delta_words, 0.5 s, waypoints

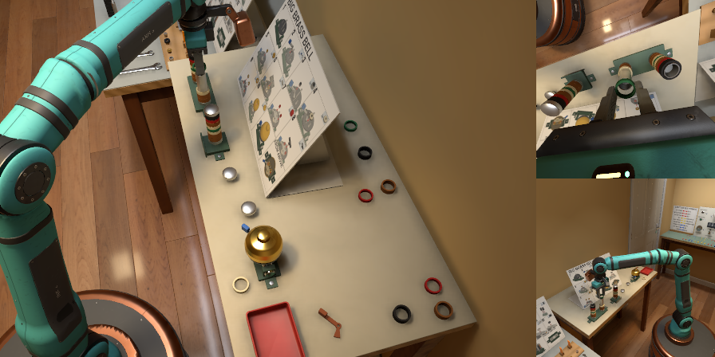R -175 817 944, 0 100 0, -19 0 98, 33. Camera 959, 0 81 58, 100 0 0

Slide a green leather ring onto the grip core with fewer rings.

R down 35 tipaway 0 close 33
